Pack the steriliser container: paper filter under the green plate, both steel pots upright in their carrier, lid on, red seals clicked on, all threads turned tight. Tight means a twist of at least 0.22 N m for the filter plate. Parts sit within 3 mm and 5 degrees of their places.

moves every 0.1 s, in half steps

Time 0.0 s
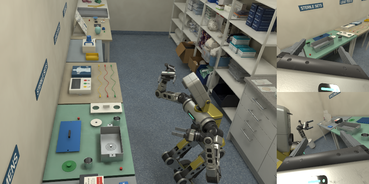C533 R574755688473509404405516528110e577821751 L576769561407507535535540585110e647833527

hold
R500496500 L500496500
R500488500e500488500 L500488500e500488500
R500476500e499476497 L500478500e502478501
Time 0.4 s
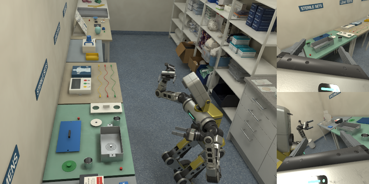C533 R574753688473509404405516528110e577819751 L576767561407507535535540585110e647832526

R500466500e499466497 L500466500e501466503
R500456500e502456501 L500456500e498456499
R500448500e502446505 L500446500e498446495
R500448500e502448505 L500448500e498448495
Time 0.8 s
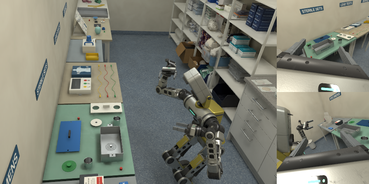C533 R574743688473509404405516528110e577810751 L576757561407507535535540585110e646823526

R500452500e501452503 L500452500e499452497
R500456500e500456500 L500456500e500456500
R500456500e500456500 L500456500e500456500
R500456500e500458500 L500458500e500458500
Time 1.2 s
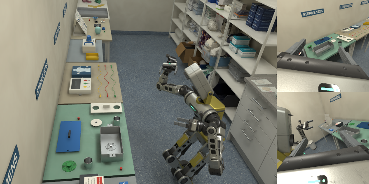C533 R574733688473509404405516528110e578800752 L576747561407507535535540585110e646813526

R500460500e500460500 L500460500e502460501
R500460500e500460500 L500460500e502460501
R500460500e500460500 L500458500e500458500
R500458500e500458500 L500458500e500458500
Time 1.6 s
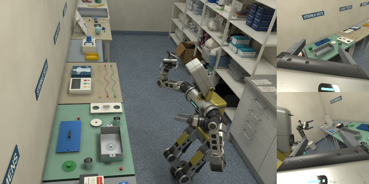C533 R574725688473509404405516528110e578791752 L576739561407507535535540585110e646804526

R500458500e498460499 L500460500e499460502
R500458500e498458499 L500458500e500460500
R500462500e499462497 L500462500e499462502
R500462500e501462498 L500462500e502462501
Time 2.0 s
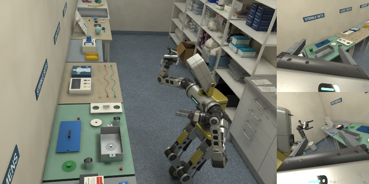C533 R574716688473509404405516528110e578782752 L576730561407507535535540585110e646795526

R500460500e500460500 L500460500e500460500
R500462500e498462499 L500460500e500462500
R500470500e498470495 L500470500e502470505
R500482500e497484492 L500484500e503484508
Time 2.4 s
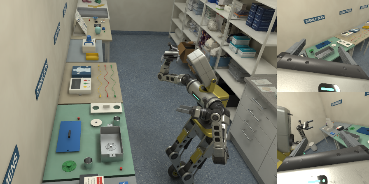C533 R574709688473509404405516528110e577775751 L576723561407507535535540585110e646787526

L500494500
hold
hold
hold
hold
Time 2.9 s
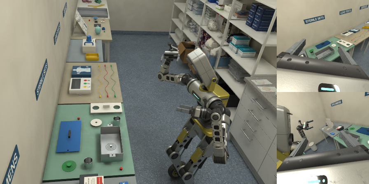C533 R574709688473509404405516528110e577774751 L576723561407507535535540585110e647787527

B502500497
B508500486
B519499469
B529499452
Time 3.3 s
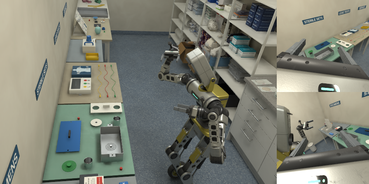C533 R573708690469509405407516532110e578774753 L570722563408507539538540583110e638787526

R496502500 L493502501 B536498441
B539498435
R501500503 B539498436
B534498444
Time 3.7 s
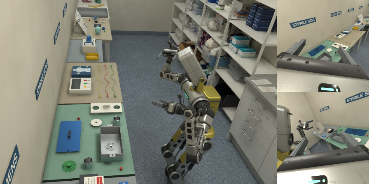C533 R567709700452509413414516549110e583774760 L540723575417507555553540575110e601787526

B526499457
R503498499 B515499474
B507500489
L505498498 B509500495
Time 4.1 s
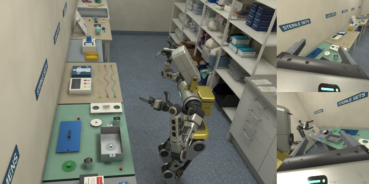C533 R564709705445509417419516556110e586774763 L526723583422507562559540570110e583787529

R501500498 B520500491
B535499484
B547499478
B556499474
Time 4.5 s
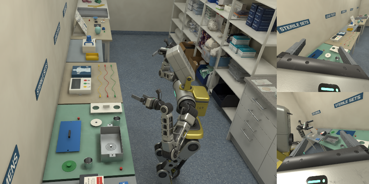C533 R554709707441509420421516559110e578774764 L512723587425507565562540567110e565787530

B562499471
B565498470
B565498470
R501500503 B561498471
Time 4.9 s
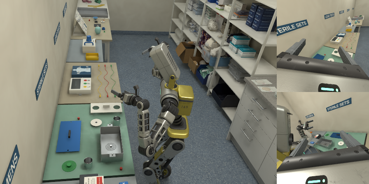C533 R533709713435509425427516566110e562774768 L480723597431507572568540562110e529787536

B555499473
B547499477
B537499482
R501500498 B524500488
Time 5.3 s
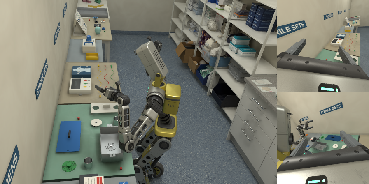C533 R517709719430509430431516571110e550774772 L456723607436507576572540557110e501787542

B511500495
R505498498
hold
hold
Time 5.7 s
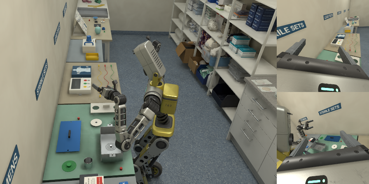C533 R515709720429509430432516571110e549774772 L454723608436507577572540556110e497787543

hold
hold
hold
L490512520493494495500
L482528540486486488500
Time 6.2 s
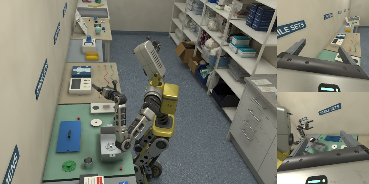C533 R515708720429509430432516571110e549774772 L453724610435509576572540557110e497785543

L475552557478478478500
L470574564474472473500e458442503
L471588562473470470500e442454531
L473592558474470468500e433470555
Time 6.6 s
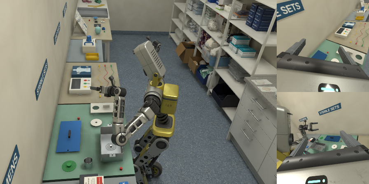C533 R515709720429509430432516572110e549774772 L447738622427534559568538563110e489775544

L477596553475470466500
L480600550477470465500
L483602547480470464500e453482563
L487602544483472463500e464468548
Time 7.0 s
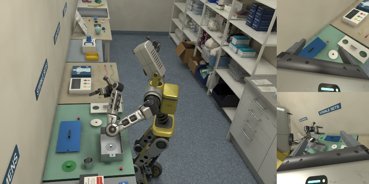C533 R515709720429509430432516572110e549774772 L442759633428560535562532572110e477771558

L488604540483472461500e468462541
L490606537486472460500e472466543
L491608533488470459500e476472544
L494608532490470460500e480482546
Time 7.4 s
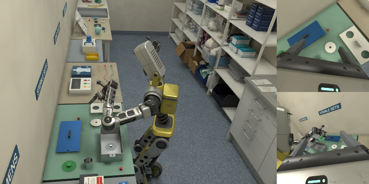C533 R515709720429509430432516572110e549774772 L439781641444582514553523581110e471764567

L495608528494472461500e487504544
L499610525497472460500
L502610522497470458500
L503610519499470459500
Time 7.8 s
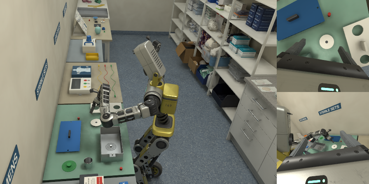C533 R515709720429509430432516572110e549774772 L439804647469595500540512591110e469768577

L505610515503472460500
L507604509505472461500
L506578507506478470500
L503550503503486482500
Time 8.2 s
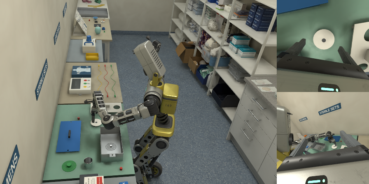C533 R515709720429509430432516572110e549774772 L440825649496600499523501597110e471778584

L502522501
L500508500501500498500
hold
hold
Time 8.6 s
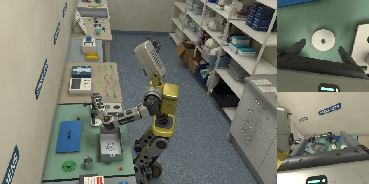C533 R515709720429509430432516572110e549774772 L440829649500600500521500598110e471779584

L500498500
hold
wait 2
L499518502
L499534502500498500492
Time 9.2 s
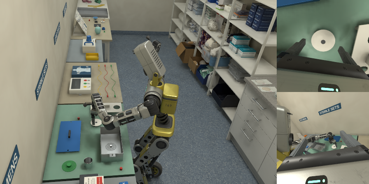C533 R515709720429509430432516571110e549774772 L440831650500600500521500598110e471779584

L499538502
L499530502500500500489
L502520501
L500512500
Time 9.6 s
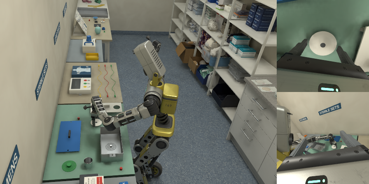C533 R515709720429509430432516571110e549774772 L440836650500600500521500598099e472782585

L500506500
hold
hold
hold
L498500499500500500497
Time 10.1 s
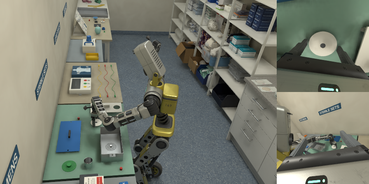C533 R515709720429509430432516571110e549774772 L440837650500600500521500598099e473782585

L498500499500500500497
L500500500500500500497
L500500500500500500497
L500500500500500500497
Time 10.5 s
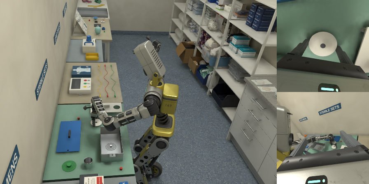C533 R515709720429509430432516571110e549774772 L440837650500600500520500598092e473782585

L500500500500500500497
L500500500500500500497
L500500500500500500497
hold
L500500500500500500497
L500492500500500500497
L500480500500500500497
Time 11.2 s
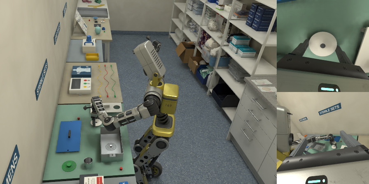C533 R515709720429509430432516571110e549774772 L440836650500600500521500598090e472782585

L505456493500496500497
L513428477500492500497
L523416458500488500497
L533422438500488500497e501468432
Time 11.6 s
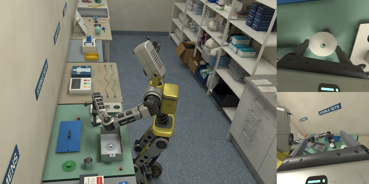C533 R515709720429509430432516571110e549774772 L443823645500600500515500599090e471778579

L541438424500488500497e509464418
L547452415501486498497e517458408
L549462410499486497497e527460405
L550470408499488497497e538468405
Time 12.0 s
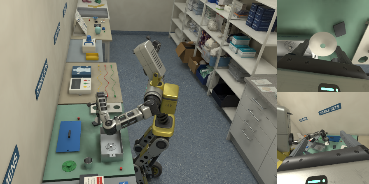C533 R515709720429509430432516571110e549774772 L452812628499600501506500600090e475770561

L552478407499488497497
L553484405501486498497
L554490403501486498497
L554498403498488499497
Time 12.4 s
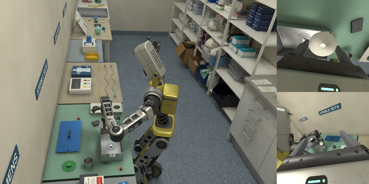C533 R515708720429509430432516571110e549774772 L463808608500600501496499600090e488765541

L552510407498488499497
L552522409499488497497
L542530426501488498497
L525532454500492500497
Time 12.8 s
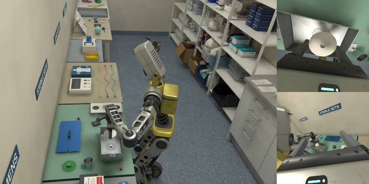C533 R515708720429509430432516571110e549774772 L473812590500600501487499599090e508758526

L511524478498496499497
L503512493
L500502500500500500500
L500500500
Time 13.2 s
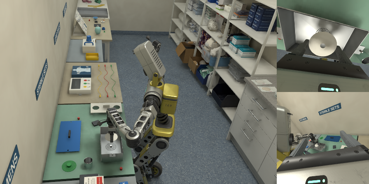C533 R515709720429509430432516571110e549774772 L475815587500600500486500599090e511758524

hold
hold
hold
L500528500
L500556500
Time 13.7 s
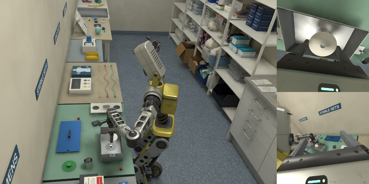C533 R515709720429509430432516571110e549774772 L475817587500600500486500599090e511758524

L500568500
L497566501
L500556500
L500546500
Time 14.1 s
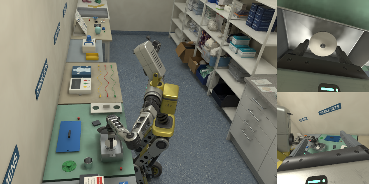C533 R515709720429509430432516572110e549774772 L475831587500600500486500599090e510762525

L500534500
L500526500
L500522500
L500518500
